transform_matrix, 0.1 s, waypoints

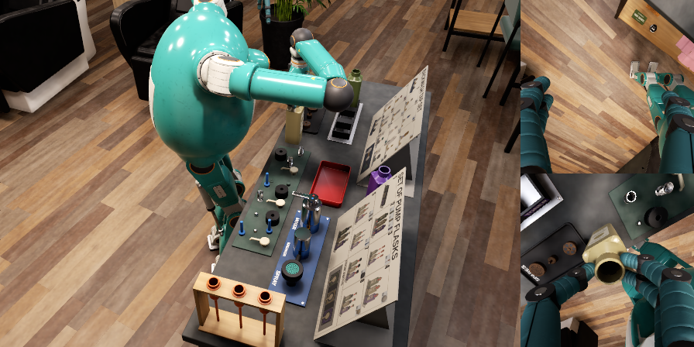R 286 -84 976, -2 -1 -100, -83 -55 2, 26, tips 0 -21 145, 12 23 146, -12 23 146. L 268 429 1086, -1 -1 -100, 0 -100 1, 126, tips 0 75 145, 12 -74 147, -12 -74 147. Base. Camera -79 -1364 1866, 13 72 -69, 98 -18 0
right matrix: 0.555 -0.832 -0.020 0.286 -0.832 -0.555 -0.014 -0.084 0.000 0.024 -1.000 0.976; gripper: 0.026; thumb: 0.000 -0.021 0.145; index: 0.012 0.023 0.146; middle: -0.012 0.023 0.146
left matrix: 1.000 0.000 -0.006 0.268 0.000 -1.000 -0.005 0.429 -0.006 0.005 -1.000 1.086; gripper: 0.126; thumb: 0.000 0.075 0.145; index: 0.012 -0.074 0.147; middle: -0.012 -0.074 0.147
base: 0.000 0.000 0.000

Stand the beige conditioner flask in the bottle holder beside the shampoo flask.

right matrix: 0.555 -0.832 -0.020 0.297 -0.832 -0.555 -0.014 -0.080 0.000 0.024 -1.000 1.011; gripper: 0.012; thumb: 0.000 -0.005 0.139; index: 0.012 0.011 0.143; middle: -0.012 0.009 0.142
left matrix: 1.000 0.000 0.001 0.269 0.000 -1.000 -0.001 0.429 0.001 0.001 -1.000 1.086
base: 0.000 0.000 -0.001
